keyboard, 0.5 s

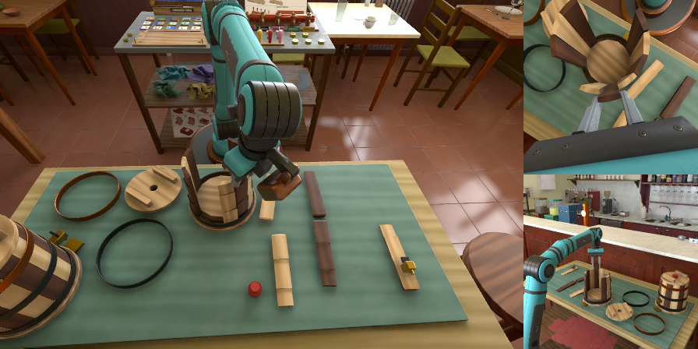R -31 439 364, -22 95 20, 69 0 73, 36. Base. Camera 661, 2 76 64, 100 -3 0

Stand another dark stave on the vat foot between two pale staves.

> a1 f13 x36
